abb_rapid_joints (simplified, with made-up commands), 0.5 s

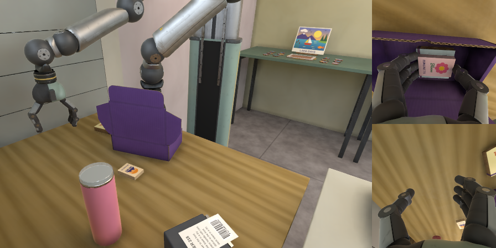R joints 11 3 19 64 4 -74 -174, 476 -373 99, 1 -1 -100, -87 50 -2, 84, tips 0 -51 145, 23 50 146, 0 50 146, -23 50 146. L joints 40 -13 -110 41 -47 -29 54, 335 -81 40, 5 0 -100, -5 100 0, 68, tips 0 47 145, 23 -39 146, 0 -38 146, -23 -38 146. Torso joints 863. Base. Camera 986 282 464, -84 -31 -45, -35 94 2
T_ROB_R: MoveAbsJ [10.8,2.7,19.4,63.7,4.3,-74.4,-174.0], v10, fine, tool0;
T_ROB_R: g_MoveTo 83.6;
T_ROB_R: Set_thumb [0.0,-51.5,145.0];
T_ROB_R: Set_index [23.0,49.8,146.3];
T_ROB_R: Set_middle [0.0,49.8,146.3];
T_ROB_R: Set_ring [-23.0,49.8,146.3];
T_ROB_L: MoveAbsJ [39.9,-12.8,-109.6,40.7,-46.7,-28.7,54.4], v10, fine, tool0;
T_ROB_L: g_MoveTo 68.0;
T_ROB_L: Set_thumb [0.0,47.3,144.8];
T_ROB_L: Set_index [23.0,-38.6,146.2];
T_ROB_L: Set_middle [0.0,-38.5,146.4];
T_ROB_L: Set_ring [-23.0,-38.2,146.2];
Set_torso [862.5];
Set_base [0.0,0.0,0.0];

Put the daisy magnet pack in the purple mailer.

T_ROB_R: MoveAbsJ [6.3,2.8,17.5,70.8,-3.8,-75.9,-169.6], v60, fine, tool0;
T_ROB_R: g_MoveTo 87.5;
T_ROB_R: Set_thumb [0.0,-53.5,145.0];
T_ROB_R: Set_index [23.0,51.8,146.3];
T_ROB_R: Set_middle [0.0,51.8,146.3];
T_ROB_R: Set_ring [-23.0,51.8,146.3];
T_ROB_L: MoveAbsJ [39.8,-12.9,-109.6,40.5,-46.7,-28.6,54.3], v10, fine, tool0;
T_ROB_L: g_MoveTo 71.7;
T_ROB_L: Set_thumb [0.0,49.9,144.7];
T_ROB_L: Set_index [23.0,-39.6,146.2];
T_ROB_L: Set_middle [0.0,-39.5,146.4];
T_ROB_L: Set_ring [-23.0,-39.3,146.3];
